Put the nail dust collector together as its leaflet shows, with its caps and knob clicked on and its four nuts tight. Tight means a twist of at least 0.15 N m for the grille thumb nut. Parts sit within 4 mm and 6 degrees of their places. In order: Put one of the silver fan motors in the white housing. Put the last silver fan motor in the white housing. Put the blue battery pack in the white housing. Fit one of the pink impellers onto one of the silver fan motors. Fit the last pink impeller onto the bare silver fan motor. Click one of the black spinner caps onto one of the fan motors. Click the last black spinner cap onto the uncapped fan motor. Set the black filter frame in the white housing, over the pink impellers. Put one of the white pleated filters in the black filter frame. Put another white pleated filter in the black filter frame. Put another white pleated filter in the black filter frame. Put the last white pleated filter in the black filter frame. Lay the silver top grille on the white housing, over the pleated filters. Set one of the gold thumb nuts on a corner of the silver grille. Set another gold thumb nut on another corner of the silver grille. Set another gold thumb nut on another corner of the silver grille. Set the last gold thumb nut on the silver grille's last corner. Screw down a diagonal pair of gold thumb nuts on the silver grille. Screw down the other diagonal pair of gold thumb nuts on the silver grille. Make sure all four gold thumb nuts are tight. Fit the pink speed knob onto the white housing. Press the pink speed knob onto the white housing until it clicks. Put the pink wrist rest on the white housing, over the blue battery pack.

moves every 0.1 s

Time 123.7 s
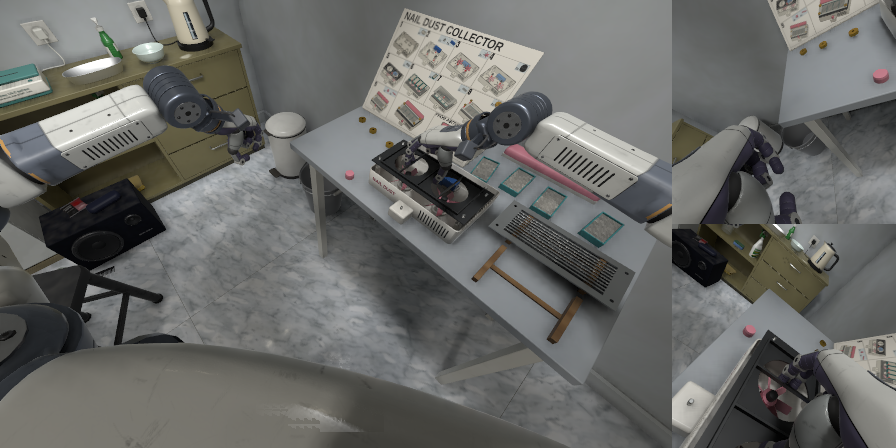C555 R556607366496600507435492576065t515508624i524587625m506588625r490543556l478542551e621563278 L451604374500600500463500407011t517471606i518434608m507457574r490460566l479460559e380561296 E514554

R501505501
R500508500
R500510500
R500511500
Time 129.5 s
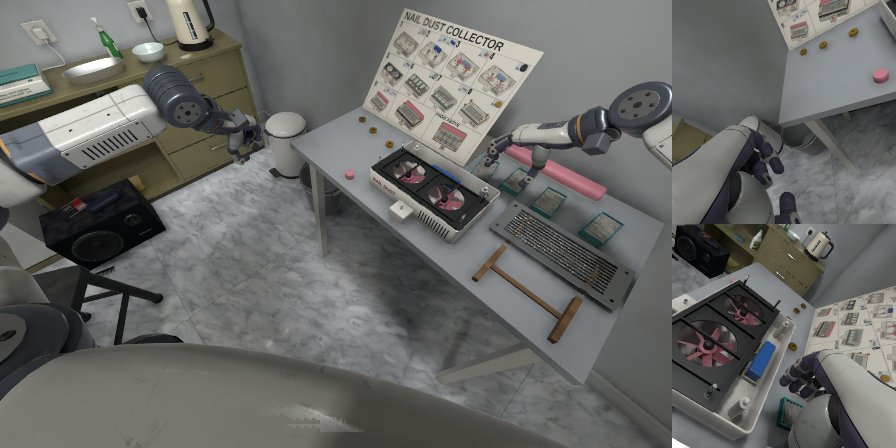C555 R603603361494600502434495575067t515504624i521586626m505586625r488587621l472588609e632562263 L451604374500600500463500407011t517471606i518434608m507457574r490460566l479460559e380561297 E514554

R545501495499500499500t500506501i500495500m500497500
R545502495498500499500t500503500i500499500m499500500
R545504495t500508500i500497500m500498500
R542507495499499500500t500500499i500502500m500501500
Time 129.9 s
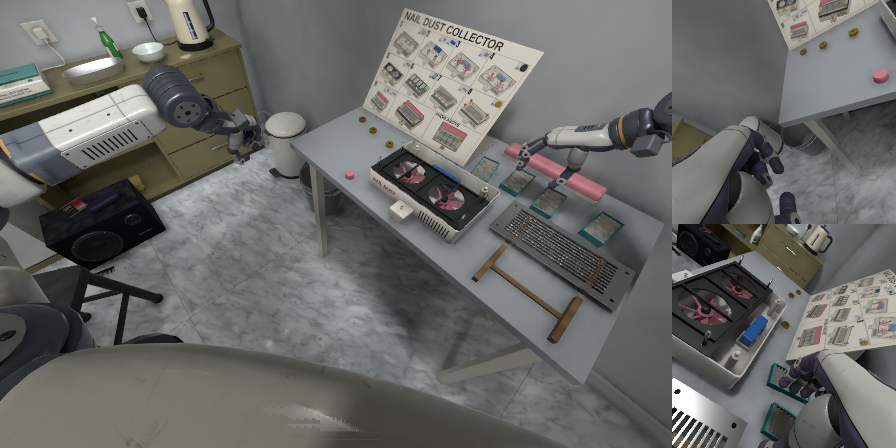C555 R621604359495600500434496575059t515510625i521583626m504585625r488587621l472588609e633561262 L451604374500600500463500407011t517471606i518434608m507457574r490460566l479460559e380561297 E514554

R538509496499499500500i500502500
R533512496
R526515498
R521519498499500499500
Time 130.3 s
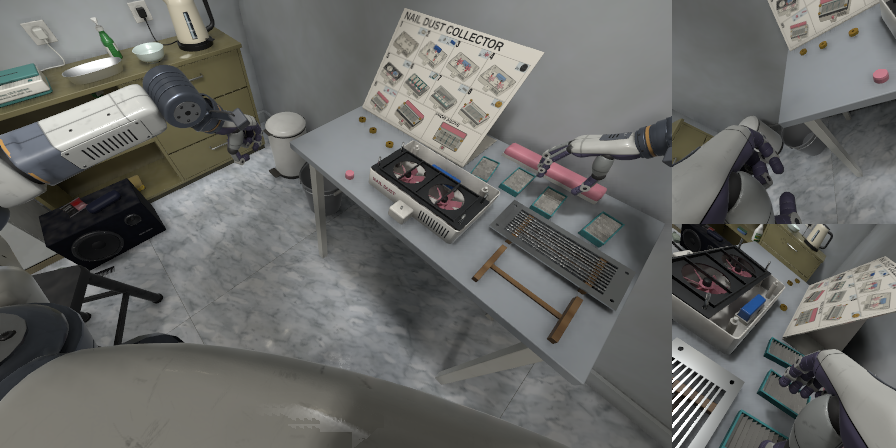C555 R633607357494600499433497574062t515508624i521585626m504585625r488587621l472588609e631562265 L451604374500600500463500407011t517471606i518434608m507457574r490460566l479460559e380561297 E514554

R514522499
R509521499
R504518499
R501511500
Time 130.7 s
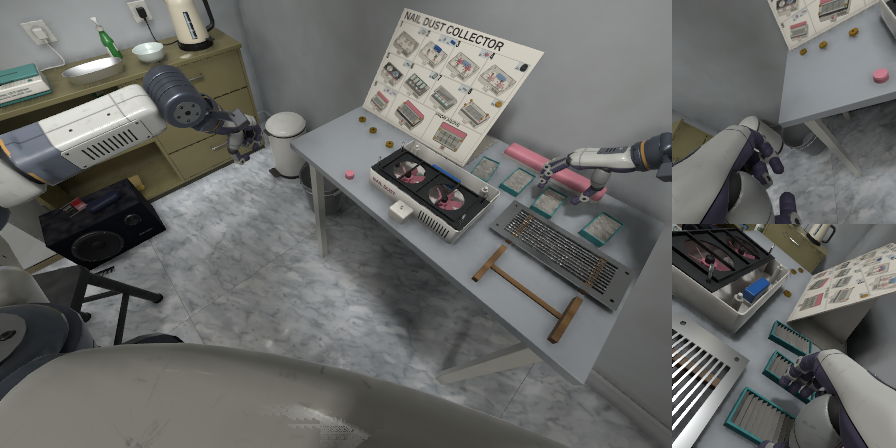C555 R639616357495600498433498574062t515508624i521585626m504585625r488587621l472588609e629565267 L451604374500600500463500407011t517471606i518434608m507457574r490460566l479460559e380561296 E514554

hold
hold
R500500500
hold
R500502500
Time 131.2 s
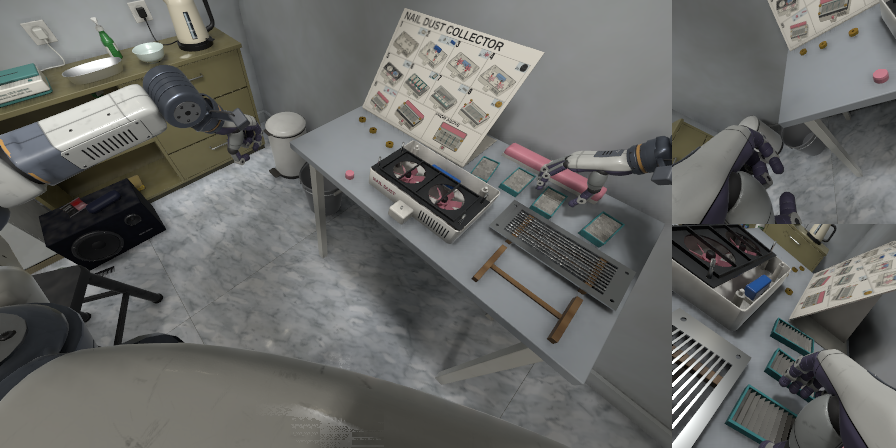C555 R639618357495600498433498574062t515508624i521585626m504585625r488587621l472588609e629566267 L451604374500600500463500407011t517471606i518434608m507457574r490460566l479460559e380561297 E514554

R501509500
R501516500
R501520500e496506503
R501518500e497504503
